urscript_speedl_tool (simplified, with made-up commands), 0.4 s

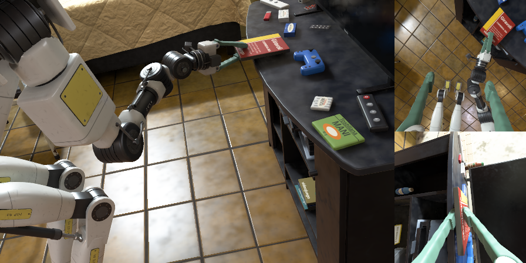R 37 643 1350, 83 19 53, 16 -98 10, 12. L -208 353 1340, 5 100 3, 64 0 -77, 124. Camera 1254, -10 57 81, 98 18 0

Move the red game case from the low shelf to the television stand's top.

right: speedl(in_tool([-0.005, -0.037, 0.013, 0.00, 0.00, 0.00]), a=5)
right: rq_move(148)
left: speedl(in_tool([0.000, 0.000, 0.000, 0.00, 0.00, 0.00]), a=5)
left: rq_move(0)
